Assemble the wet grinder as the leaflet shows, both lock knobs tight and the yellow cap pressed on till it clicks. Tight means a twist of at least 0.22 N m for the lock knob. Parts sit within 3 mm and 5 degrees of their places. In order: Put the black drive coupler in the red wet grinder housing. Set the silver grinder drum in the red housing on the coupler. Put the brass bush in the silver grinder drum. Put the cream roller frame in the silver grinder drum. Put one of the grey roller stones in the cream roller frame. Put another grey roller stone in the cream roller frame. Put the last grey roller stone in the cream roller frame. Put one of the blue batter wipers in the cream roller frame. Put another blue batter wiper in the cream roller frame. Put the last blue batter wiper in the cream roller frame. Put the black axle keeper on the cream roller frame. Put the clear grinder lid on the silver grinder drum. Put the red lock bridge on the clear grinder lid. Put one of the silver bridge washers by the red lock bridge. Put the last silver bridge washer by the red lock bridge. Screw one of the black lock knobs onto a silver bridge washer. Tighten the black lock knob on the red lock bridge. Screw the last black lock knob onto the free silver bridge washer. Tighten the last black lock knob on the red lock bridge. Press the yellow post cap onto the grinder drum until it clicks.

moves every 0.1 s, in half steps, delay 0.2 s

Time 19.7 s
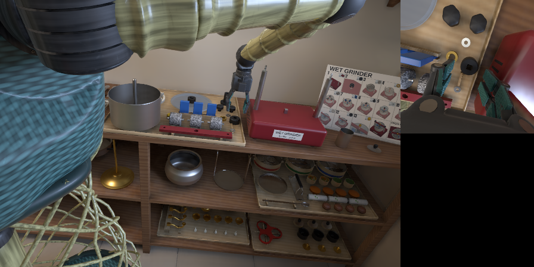C533 R556626506500600500600500491064e575505406

R500508500
R500506500
hold
hold
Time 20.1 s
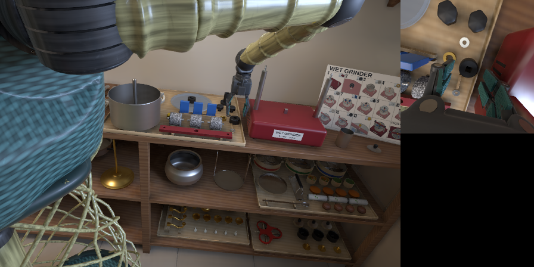C533 R556629507500600500599500490064e574507407

hold
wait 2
R501512503
R504524506502500501500
R502528505
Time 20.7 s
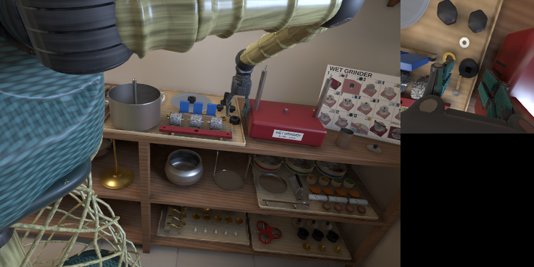C533 R556630507500600500599500490064e574507407

R501526503
R500520500
R498514499
R498510499
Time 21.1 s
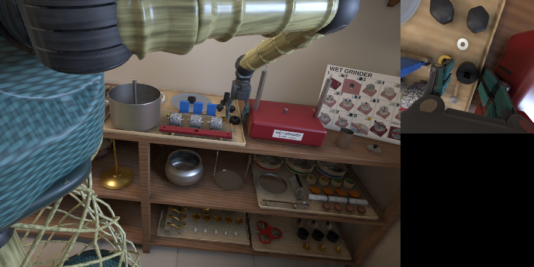C533 R557636508500600500599500490064e574511408

R500506500
R500502500
hold
R500500500500500500460
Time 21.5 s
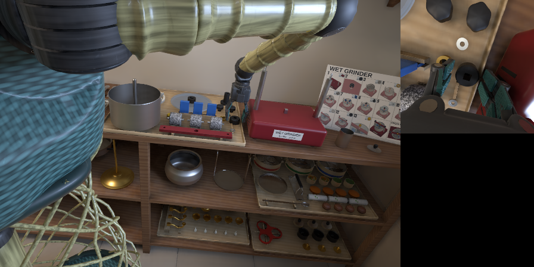C533 R557637507500600501599500490064e574513409

R500500500500500500460
R500500500500500500460
R498500499500500500460
R498500499500500500490
R499500502500500500490
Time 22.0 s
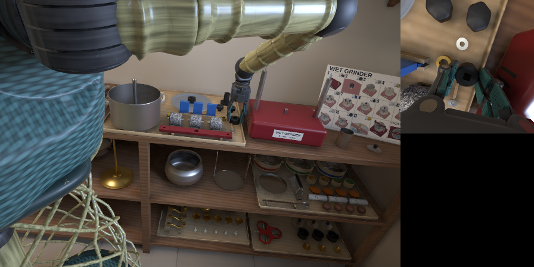C533 R557637507500600501599500490047e574513409

R499500502500500500490
hold
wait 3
R500484500
R499466497
